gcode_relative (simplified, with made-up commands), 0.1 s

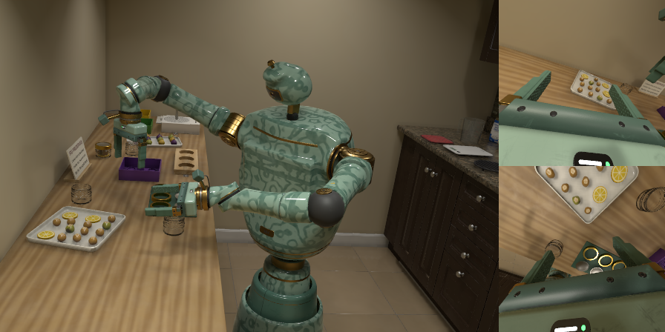R 469 -335 1094, 0 -1 -100, 0 -100 1, 110. L 552 -110 1054, 64 -75 -14, -74 -66 14, 110. Base. Camera 1347 852 1596, -74 -59 -32, -65 76 10

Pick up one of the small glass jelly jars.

T2 G91 G1 X-2.0 Y-4.5 Z0.3 A1.0 B-1.7 C-0.8 S110.0
